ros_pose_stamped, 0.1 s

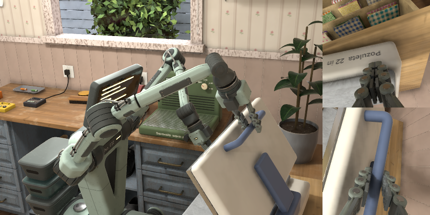R 662 -101 1184, 37 38 -85, 93 -13 34, 19. L 501 156 886, 57 -8 -82, 14 99 0, 0. Camera 817 -1176 1684, -35 86 -38, 93 37 -3
right_pose: {position: {x: 0.6616, y: -0.1011, z: 1.1841}, orientation: {x: -0.699, y: -0.661, z: -0.273, w: 0.012}}
right_gripper: {position: 0.0187}
left_pose: {position: {x: 0.5007, y: 0.1558, z: 0.8862}, orientation: {x: 0.065, y: 0.951, z: -0.020, w: 0.300}}
left_gripper: {position: 0.0000}

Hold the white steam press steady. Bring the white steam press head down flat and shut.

right_pose: {position: {x: 0.6630, y: -0.1008, z: 1.1831}, orientation: {x: -0.699, y: -0.661, z: -0.273, w: 0.012}}
right_gripper: {position: 0.0088}
left_pose: {position: {x: 0.5070, y: 0.1560, z: 0.8823}, orientation: {x: 0.064, y: 0.951, z: -0.020, w: 0.301}}
